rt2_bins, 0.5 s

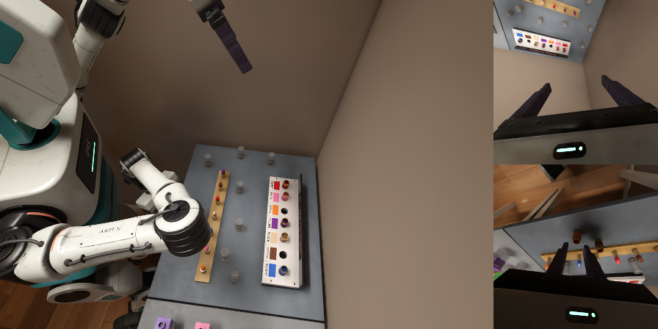R 325 -101 69, 31 -29 -91, 69 72 0, 38. L 533 39 549, 50 0 -87, 0 100 0, 128. Base. Camera 383 -514 858, 21 58 -79, 96 -28 5

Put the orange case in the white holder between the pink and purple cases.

0 128 128 111 128 128 128 179 128 128 128 128 128 128 0 128 128 128
